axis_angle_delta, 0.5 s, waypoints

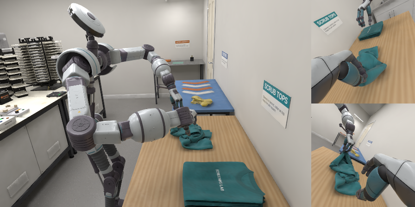R 650 -246 212, 12 40 -91, 28 86 42, 60, tips 21 18 153, 30 98 155, 6 99 154. L 561 146 156, 0 0 -100, -64 77 0, 0, tips 20 -54 153, 31 -62 154, 3 -61 155. Base. Camera 609 -1318 763, -13 93 -35, 99 11 -7

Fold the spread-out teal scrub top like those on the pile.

right position: 0.6 3.8 -0.4; rotation: -0.93 0.18 0.33 3.6; gripper: 4.7; thumb: 0.0 0.7 0.0; index: 0.0 -0.6 0.0; middle: 0.0 -0.8 0.0
left position: 0.0 0.3 0.2; rotation: 0.05 0.02 1.00 0.5; thumb: 0.6 -3.5 -1.7; index: -0.3 2.2 -1.1; middle: 0.4 1.3 -0.7
base: 0.0 0.0 0.0
